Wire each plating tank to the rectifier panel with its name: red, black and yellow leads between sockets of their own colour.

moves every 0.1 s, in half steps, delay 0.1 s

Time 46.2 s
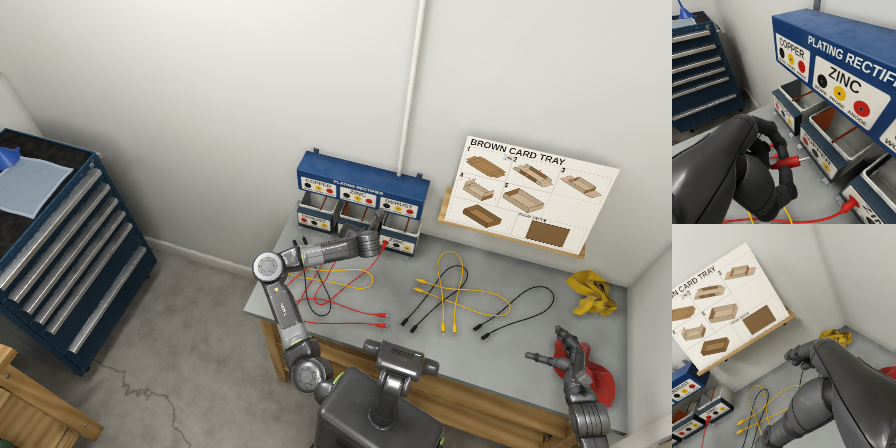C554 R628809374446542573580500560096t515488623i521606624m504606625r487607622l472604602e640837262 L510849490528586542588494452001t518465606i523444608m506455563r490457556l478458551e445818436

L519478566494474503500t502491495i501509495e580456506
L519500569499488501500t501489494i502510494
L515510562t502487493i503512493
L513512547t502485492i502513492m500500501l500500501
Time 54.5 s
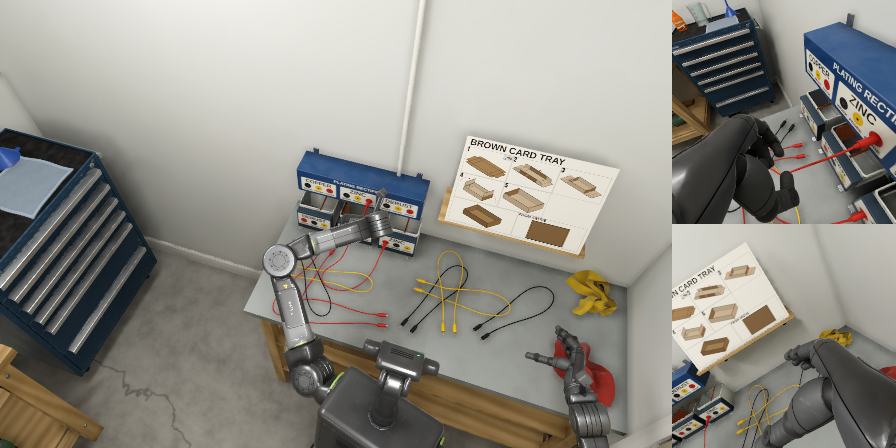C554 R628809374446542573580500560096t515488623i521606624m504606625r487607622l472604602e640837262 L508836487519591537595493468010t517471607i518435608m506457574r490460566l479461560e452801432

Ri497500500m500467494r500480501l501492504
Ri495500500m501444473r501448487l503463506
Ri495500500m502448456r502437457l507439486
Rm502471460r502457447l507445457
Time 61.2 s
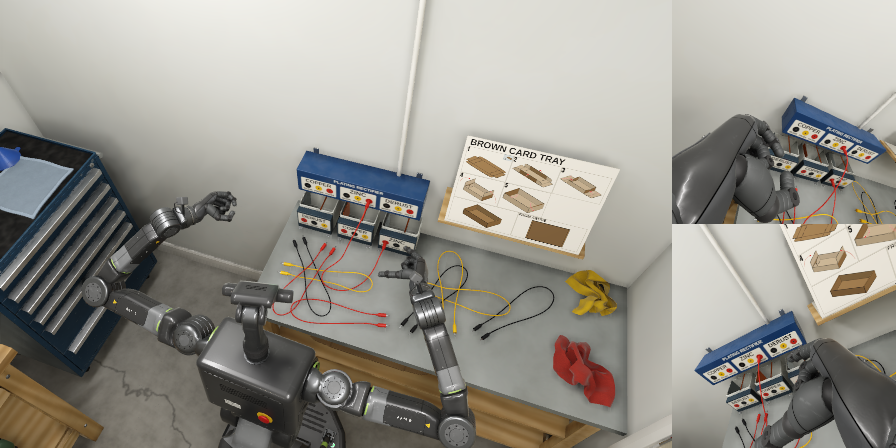C554 R531809438431543559565500576072t515488623i515605624m506543574r490540566l479539560e571837329 L410810486591542499499500400010t517471607i518435608m506457574r490460566l479461560e314836428

B499536513
B499528510
B500519506
B500510503
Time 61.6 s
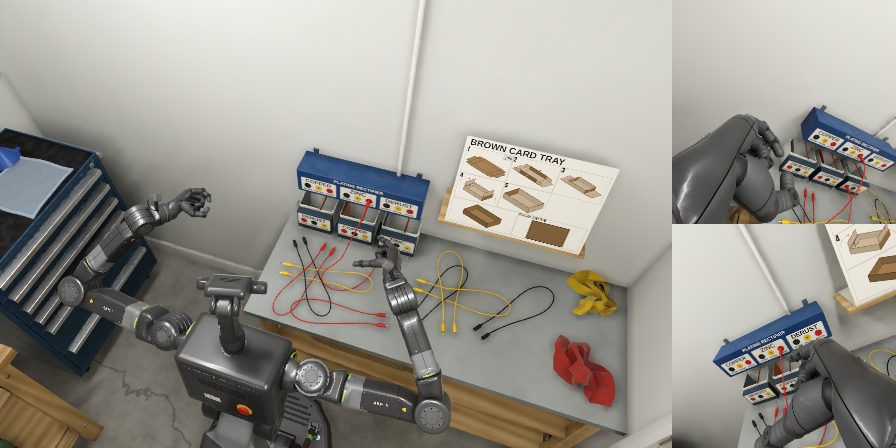C554 R514809446429543556562500578072t515488623i515605624m506543574r490540566l479539560e557837340 L391810489591542502502500400010t517471607i518435608m506457574r490460566l479461560e296836428

hold
hold
hold
hold
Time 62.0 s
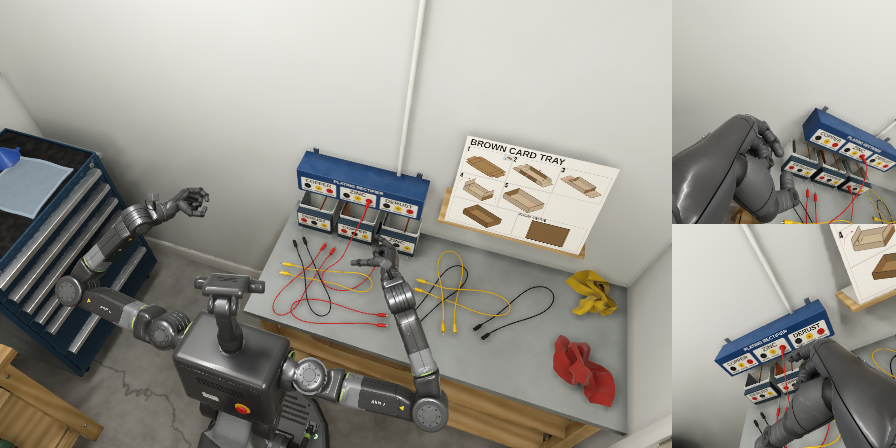C554 R514809447429542556562500578072t515488623i515605624m506543574r490540566l479539560e554837341 L391809489591542502503500400010t517471607i518435608m506457574r490460566l479461560e294835428

hold
hold
hold
hold
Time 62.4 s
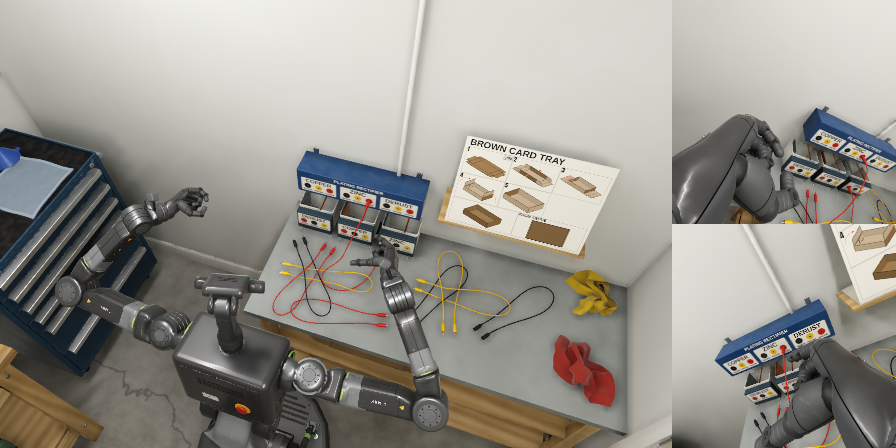C554 R514809447429542556562500578072t515488623i515605624m506543574r490540566l479539560e554837341 L390809489591542502503500400010t517471607i518435608m506457574r490460566l479461560e294836428

hold
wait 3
R494508508499506499500t500501500i500495501
R488518519497512497500t500506502i500488502
R477534534493520493500t500511501i500483497
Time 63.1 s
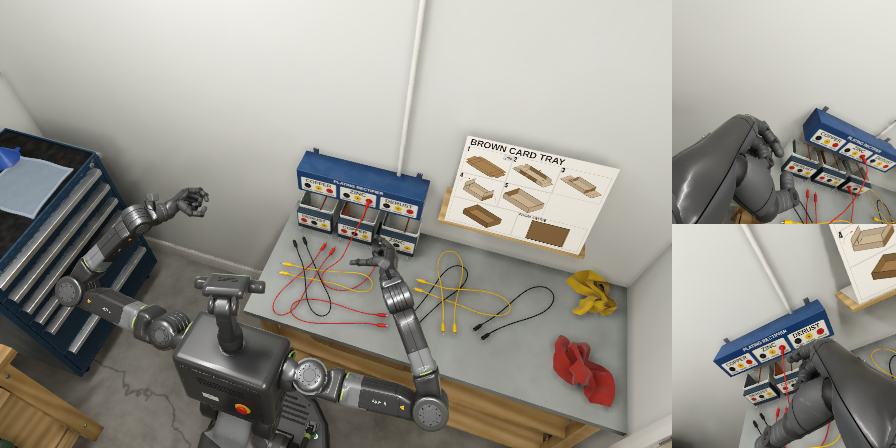C554 R513810448431543558564500577070t515489623i515602624m506543574r490540566l479539560e554837342 L390809489591542502503500400010t517471607i518435608m506457574r490460566l479461560e293836428

R468550548489528491500t500514501i500486494
R455566564486540488500t500512498i500488487
R446578578484548488500t500509493i501489485
R442584585484552488500t500510487i501489489
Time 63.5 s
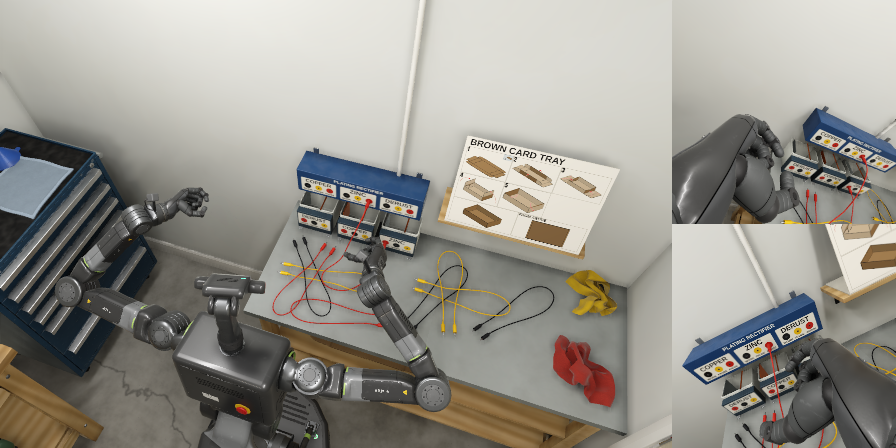C554 R507821458447552567578501562044t515504624i515582616m506543574r490540566l479539560e556835353 L390809489591542503503500400010t517471607i518435608m506457574r490460566l479461560e293836428

R441586587482554489500t500511484i501490495e462466700
R440586586479556489500t501511488i501490499e438472706
R437586586478556490500t501512494i501495500e411464698
R437590586476556494500t501510498i500495500e392452673
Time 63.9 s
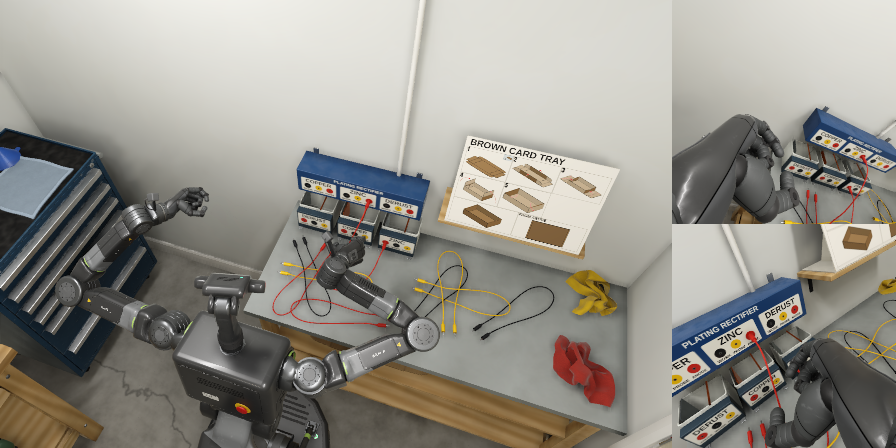C554 R497838475476564573595501531024t516517607i517569608m506543574r490540566l479539560e551830390 L390809490591542503503500400010t517471607i518435608m506457574r490460566l479461560e293836428

R439590587478556496500t501509499i500498500e373432646
R440588586476556497500t500503498i501493497m500500499r500500498l500501499e360432626
R440586583477554499500t499496500i500498500m500501500r500500499e344442611
R443586580477552502500t500499500m500500501e341462592
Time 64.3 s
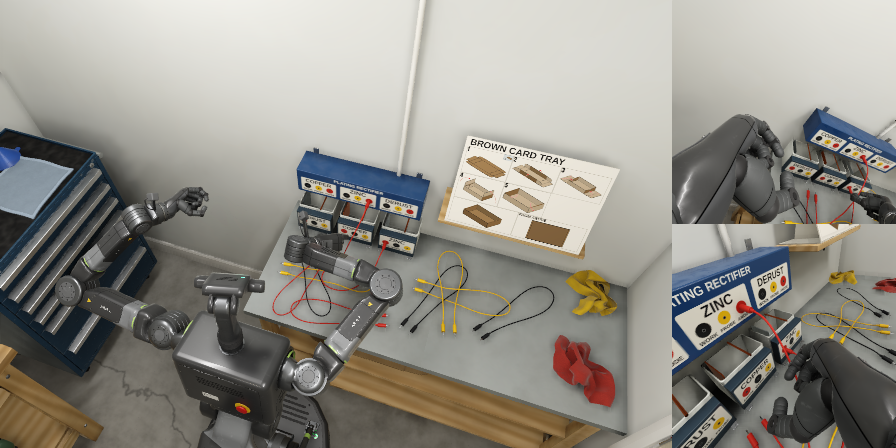C554 R486857493504575566600500494012t517527606i518564606m506543574r490540566l479539559e528819420 L390810490591542502503500400010t517471607i518435608m506457574r490460566l479461560e294836428

R448582576480550505500t501503501m500500501r500500501e344502581
R454578568483546508500t501504500l500499501e362546570
R458578561485538508500t500504500i500499500e384588559
R466578549488530508500t501510496i502489495m500500498r500500498l500500499e403604544
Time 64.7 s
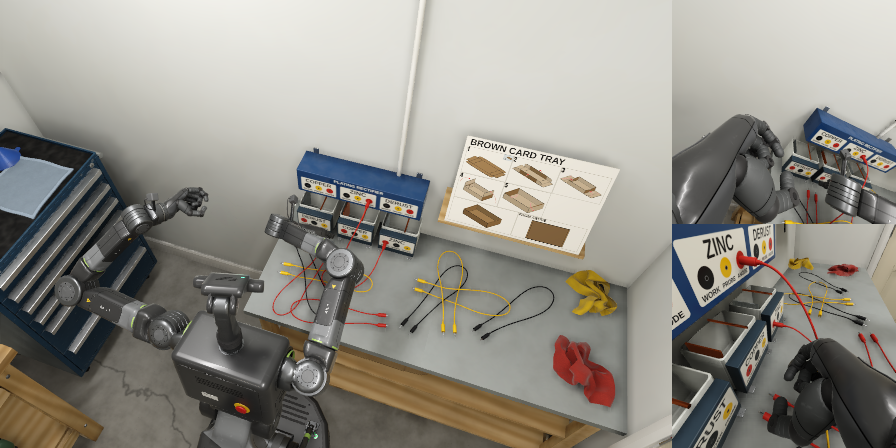C554 R477873507521583551592500462012t517527606i517565608m506544575r490540566l479539560e499818437 L390810490591542502503500400010t517471607i518435608m506457574r490460566l479461560e293835428

R478578533493522504500t500501500i500499500m500500499r500501500l501500500e428604527
R489572515496512501500t500499501i500502501
R498554504499504501500t500496502m500500501r500500501
R500532500
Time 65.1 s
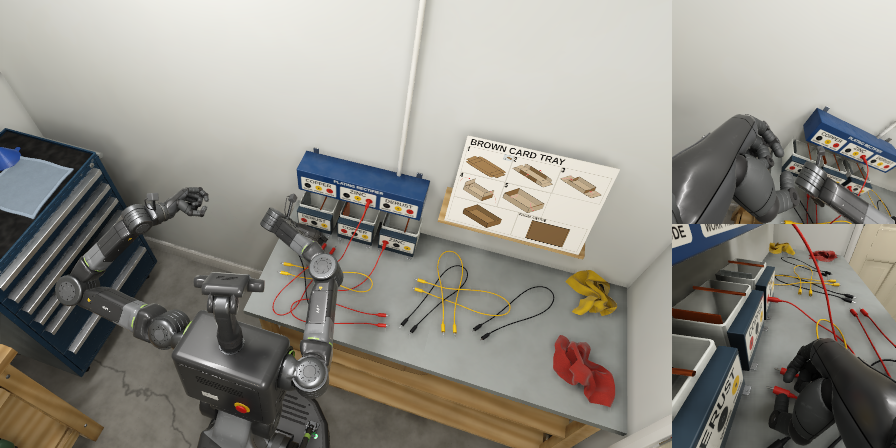C554 R473888513526587543587499450008t517530606i518563608m506543574r490541566l479539560e484837443 L390810490591542502503500400010t517471607i518435608m506457574r490460566l479461560e294836429

R501514499
hold
hold
hold
hold
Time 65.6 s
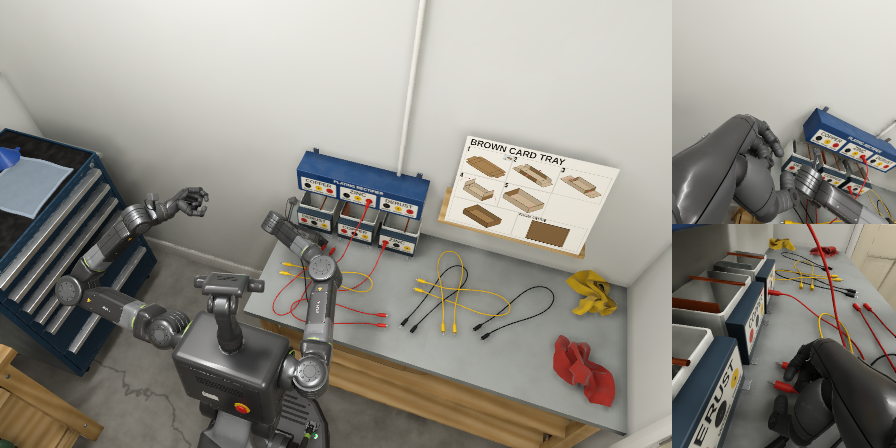C554 R473891513525587543587500450010t518529606i518564608m506543574r490540566l479539560e483839443 L390810490591542502503500400010t517471607i518435608m506457574r490460566l479461560e294836429

hold
hold
R502496496
R503494495
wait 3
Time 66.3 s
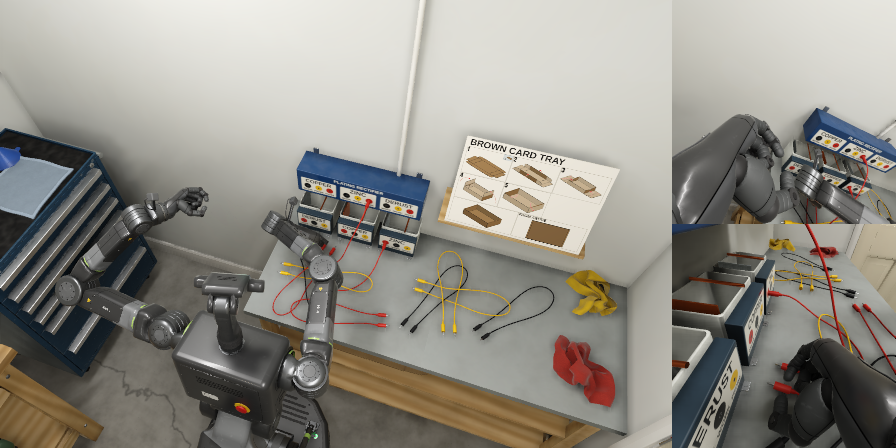C554 R473891513525587543587500450010t518529606i518564608m506543574r490540566l479539560e484839443 L390810490591542502503500400010t517471607i518435608m506457574r490460566l479461560e294836429

R507508496
R515520492
R522534488e520528498
R523540487e523538496
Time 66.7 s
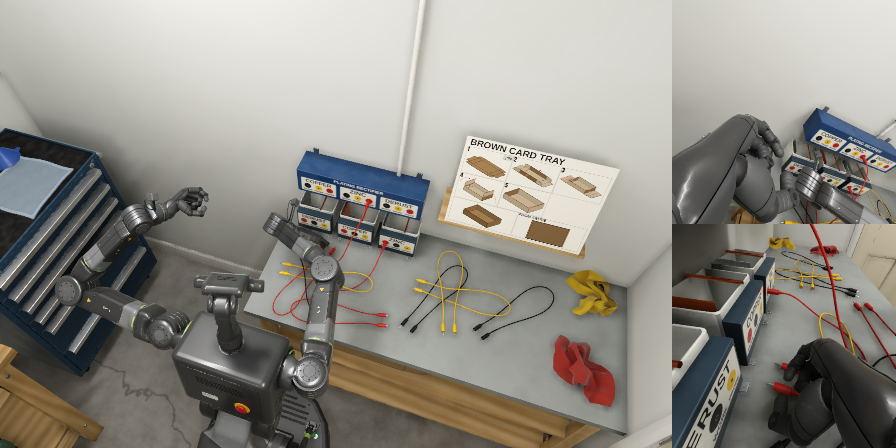C554 R474893512525587543587500450010t518529606i518564608m506543574r490540566l479539560e485840443 L390810490591542502503500400010t517471607i518435608m506457574r490460566l479461560e294836429

R518538490e514538498
R510530493
R503524497
R503520497
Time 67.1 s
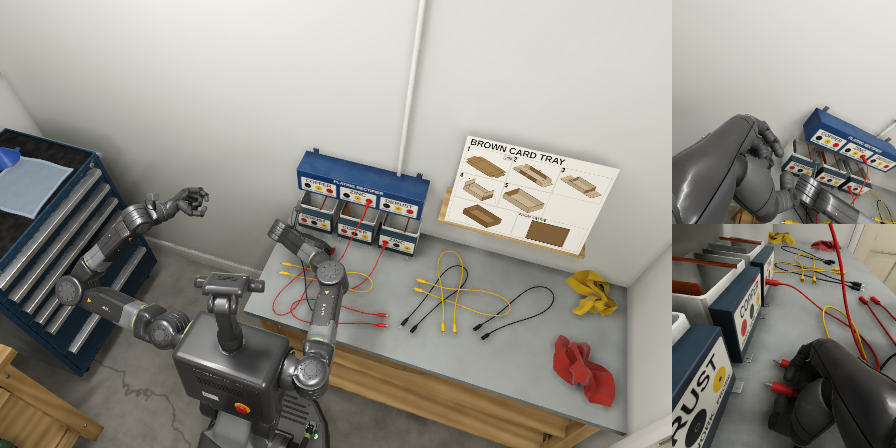C554 R477901511525587543587500450010t518529606i518564608m506543574r490540566l479539560e489846443 L390810490591542502503500400010t517471607i518435608m506457574r490460566l479461560e294836428

R503516497
R504512496
hold
hold
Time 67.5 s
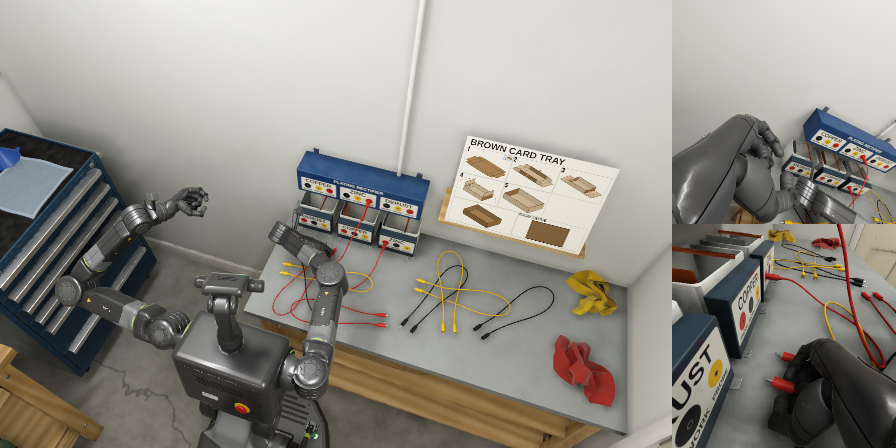C554 R477903511525587543587500450010t518529606i518564608m506543574r490540566l479539560e489848442 L390809490591542502503500400010t517471607i518435608m506457574r490460566l479461560e294836428

hold
R503504497500502500500i499501500
Rt499503500i500498500
Rt499505500i500495500
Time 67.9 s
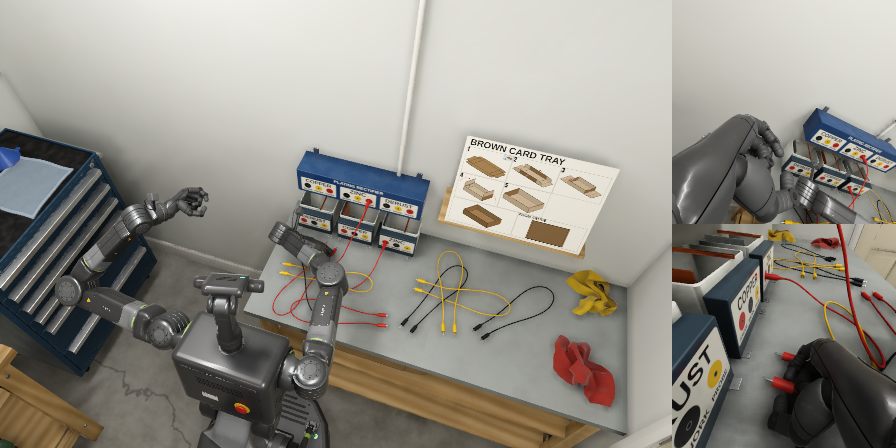C554 R478903511525587543586500449010t518529606i518564607m506543574r490540566l479539560e489848442 L390810490591542502503500400010t517471607i518435608m506457574r490460566l479461560e294836429

hold
Ri500495500
Ri500501500
Rt500502500
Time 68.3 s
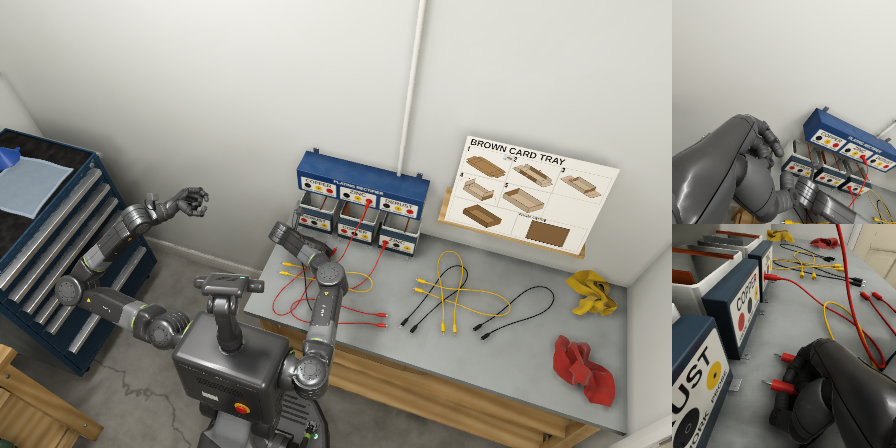C554 R478903511526586543586500449003t518534606i518560608m506543574r490540566l479539560e489848442 L390810490591542502503500400010t517471607i518435608m506457574r490460566l479461560e294836429

Rt499499499i500498499
Rt500503498i501493498m500500498r500500498l500500498
Rt500508496i502489496m500500497r500500497l500500497
Rt501510496i502490496m500500497
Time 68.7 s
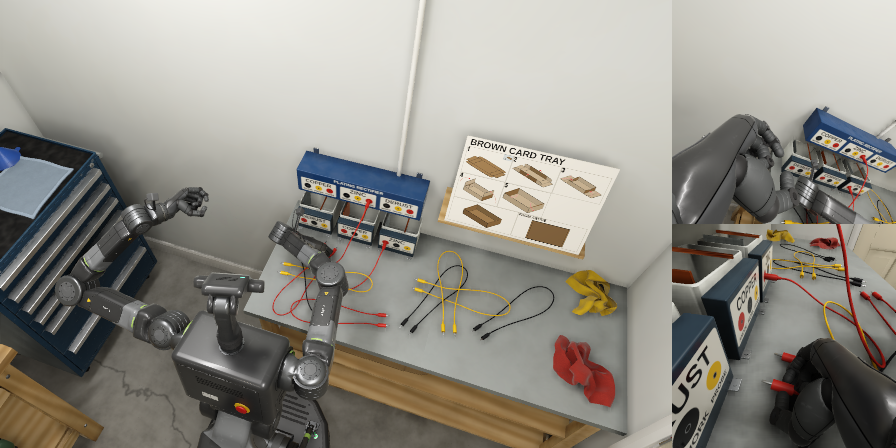C554 R478904511526587543586500449002t518534605i519558607m506543572r490540565l479539559e489848442 L390810490591542502503500400010t517471607i518435608m506457574r490460566l479461560e294836429

Rt501511496i502491496m500500497r500500497l501500497
R500494497i502490496m500500497r500500497
R500486497t500511495m500500497l501501498
R503476497i500490495m500500497r500500497l500500498
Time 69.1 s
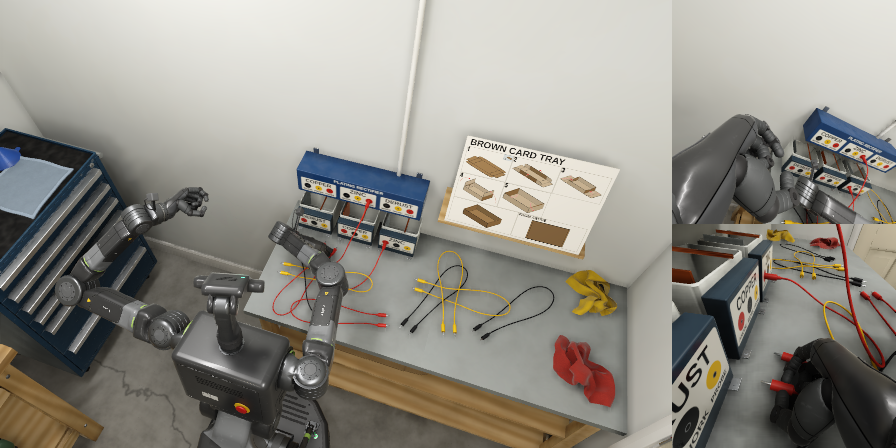C554 R478903511525587543586500449000t518535606i521557607m506543569r490540561l479539555e489848442 L390810490591542502503500400010t517471607i518435608m506457574r490460566l479461560e294836429

R502470496t501507496i499493496m500500497l500500498
R502458490503500497500t501504498i498496498m500500497r500500497l500500498
R498450483506500497500i501496498m500500497l500501498
R493446471509500495500t501505497m500501498r500501498
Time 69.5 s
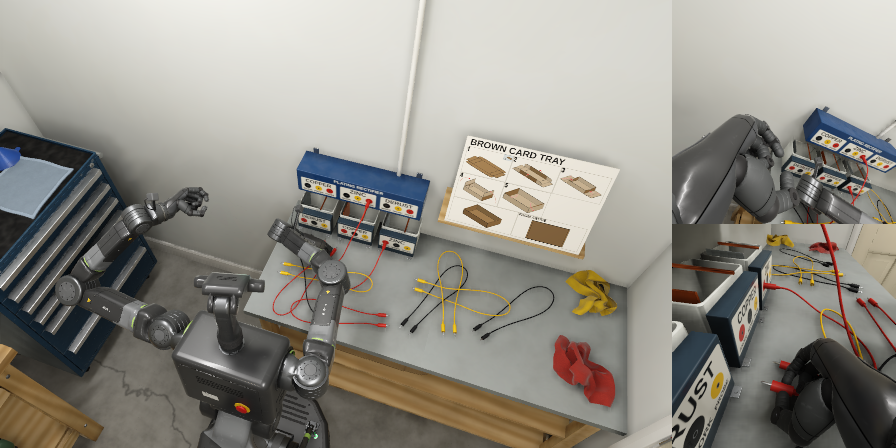C554 R478897510526586544586500449001t518534606i518557608m507543565r491540559l479539553e490845442 L390810490591542502503500400010t517471607i518435608m506457574r490460566l479461560e294836428

R489444464512500495500l500501499
R492456467509500495500e513464496
R496468477507500496500m500501499r499501499l500501499e506464497
R499484487e497476500
